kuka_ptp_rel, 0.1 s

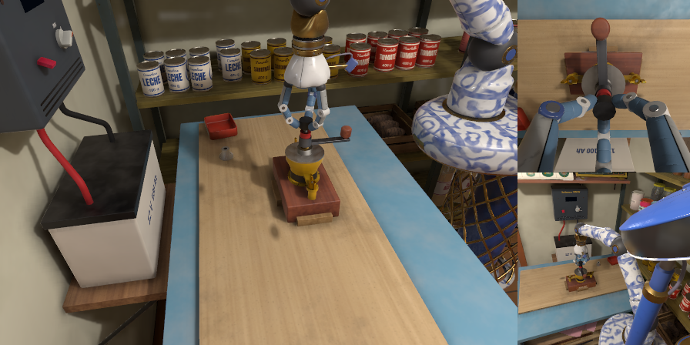R joints -10 38 13 68 -8 75 -38, 592 164 217, 0 0 -100, 51 86 0, 23, tips 0 -19 146, 17 10 146, -17 10 146. Torso joints 554. Base. Camera 771 828 593, -9 -80 -60, -99 14 -5

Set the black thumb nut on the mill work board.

PTP_REL {A1 0.26, A2 -0.62, A3 0.04, A4 -0.01, A5 0.11, A6 0.63, A7 -0.25}
GRIP(8.1)
